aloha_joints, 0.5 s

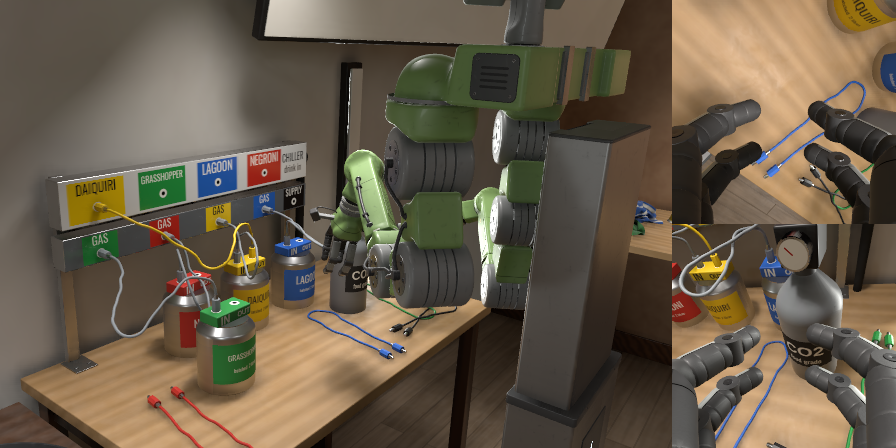R joints 57 -12 18 112 95 -108 75, 464 -386 264, 86 27 -43, 22 -96 -16, 33, tips 18 -25 147, 18 25 147, -18 24 147, -18 -25 147. L joints -42 -19 78 61 123 129 -53, 457 -78 262, 34 -5 -94, 66 -69 28, 34, tips 19 25 147, 18 -25 147, -18 -25 146, -18 25 146. Torso joints 786. Base. Camera -368 1028 767, 57 -77 -28, -80 -61 4
[-0.732, -0.333, 1.360, 1.068, 2.145, 2.244, -0.919, 0.27, 0.019, 0.025, 0.147, 0.018, -0.025, 0.147, -0.018, -0.025, 0.146, -0.018, 0.025, 0.146, 0.994, -0.217, 0.315, 1.949, 1.654, -1.878, 1.318, 0.26, 0.018, -0.025, 0.147, 0.018, 0.025, 0.147, -0.018, 0.024, 0.147, -0.018, -0.025, 0.147, 0.786, 0.000, 0.000, 0.000]

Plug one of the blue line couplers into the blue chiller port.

[-0.822, -0.055, 1.136, 0.759, 2.346, 2.106, -1.273, 0.27, 0.019, 0.026, 0.147, 0.018, -0.025, 0.147, -0.018, -0.025, 0.146, -0.018, 0.025, 0.146, 1.016, -0.234, 0.374, 2.001, 1.579, -1.950, 1.450, 0.26, 0.018, -0.024, 0.147, 0.018, 0.024, 0.147, -0.018, 0.024, 0.147, -0.018, -0.026, 0.146, 0.786, 0.000, 0.000, 0.000]
